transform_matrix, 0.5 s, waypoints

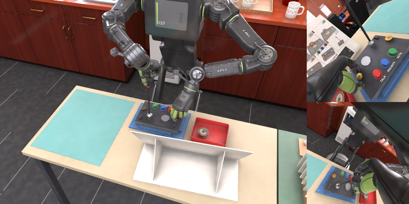R 475 11 1082, 0 0 -100, -99 14 0, 16, tips 15 30 125, 24 61 126, 6 61 126, -10 40 66, -22 39 59. L 429 142 861, 0 0 -100, -94 34 -1, 30, tips 15 -25 124, 24 -69 126, 6 -70 125, -10 -40 66, -22 -39 60. Base. Camera 1280 328 1789, -68 -25 -69, -32 95 -2
right matrix: -0.136 -0.991 -0.002 0.475 -0.991 0.136 0.000 0.011 0.000 0.002 -1.000 1.082; gripper: 0.016; thumb: 0.015 0.030 0.125; index: 0.024 0.061 0.126; middle: 0.006 0.061 0.126; ring: -0.010 0.040 0.066; little: -0.022 0.039 0.059
left matrix: -0.341 -0.940 0.004 0.429 -0.940 0.341 -0.004 0.142 0.003 -0.005 -1.000 0.861; gripper: 0.030; thumb: 0.015 -0.025 0.124; index: 0.024 -0.069 0.126; middle: 0.006 -0.070 0.125; ring: -0.010 -0.040 0.066; little: -0.022 -0.039 0.060
base: 0.000 0.000 0.000

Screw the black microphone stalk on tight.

right matrix: -0.518 -0.855 -0.004 0.476 -0.855 0.518 -0.005 0.011 0.007 0.000 -1.000 1.081; gripper: 0.001; thumb: 0.016 0.044 0.122; index: 0.023 0.055 0.123; middle: 0.006 0.057 0.123; ring: -0.010 0.040 0.061; little: -0.021 0.039 0.056
left matrix: -0.339 -0.941 -0.001 0.428 -0.941 0.339 0.000 0.143 0.000 0.001 -1.000 0.858; gripper: 0.032; index: 0.024 -0.071 0.126; middle: 0.006 -0.069 0.125; ring: -0.010 -0.041 0.066; little: -0.021 -0.039 0.060
base: 0.001 0.000 0.000
